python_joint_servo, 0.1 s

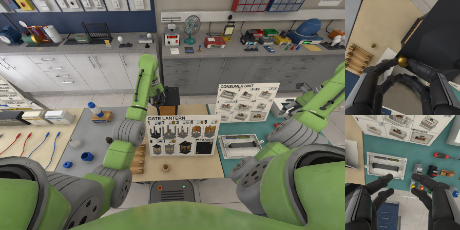R joints 52 25 77 14 68 -157 95, 403 -607 312, 0 1 -100, 19 -98 0, 39, tips 18 -27 147, 18 28 146, -18 28 146, -18 -28 146. L joints -13 17 65 32 81 -165 -144, 563 65 241, -9 -6 -99, 58 -81 0, 16, tips 18 17 147, 18 -15 147, -18 -6 143, -18 6 143. Torso joints 840. Base. Head -2 56. Camera 105 -6 795, 55 -2 -83, -4 -100 0
right.servo_j([0.910, 0.435, 1.345, 0.245, 1.187, -2.733, 1.655])
right.gripper.move(0.039)
right.move_thumb(0.018, -0.027, 0.147)
right.move_index(0.018, 0.028, 0.146)
right.move_middle(-0.018, 0.028, 0.146)
right.move_ring(-0.018, -0.028, 0.146)
left.servo_j([-0.223, 0.301, 1.133, 0.565, 1.412, -2.884, -2.505])
left.gripper.move(0.016)
left.move_thumb(0.018, 0.017, 0.147)
left.move_index(0.018, -0.015, 0.147)
left.move_middle(-0.018, -0.006, 0.143)
left.move_ring(-0.018, 0.006, 0.143)
torso.move(0.840)
base.move(0.000, 0.000, 0.000)
head.move(-0.042, 0.980)

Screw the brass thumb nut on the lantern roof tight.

right.move_middle(-0.018, 0.027, 0.146)
right.move_ring(-0.018, -0.027, 0.146)
left.servo_j([-0.223, 0.303, 1.134, 0.562, 1.409, -2.883, -2.522])
left.gripper.move(0.001)
left.move_thumb(0.018, 0.009, 0.144)
left.move_index(0.018, -0.004, 0.143)
left.move_middle(-0.018, -0.001, 0.141)
left.move_ring(-0.018, 0.001, 0.141)
